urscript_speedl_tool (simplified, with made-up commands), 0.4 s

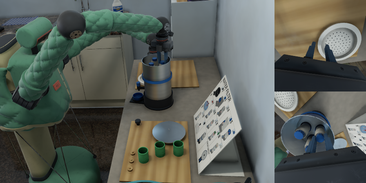R 84 703 1415, 0 100 0, 90 0 -44, 26. L 48 914 1748, 0 100 0, -49 0 -87, 32. Base. Camera 984, -4 53 85, 100 8 0

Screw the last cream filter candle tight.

right: speedl(in_tool([-0.002, 0.001, -0.006, -0.02, 0.02, -2.17]), a=5)
right: rq_move(160)
left: speedl(in_tool([0.001, 0.001, 0.000, 0.00, 0.00, 0.00]), a=5)
left: rq_move(181)
set_base([0.000, 0.000, 0.000])
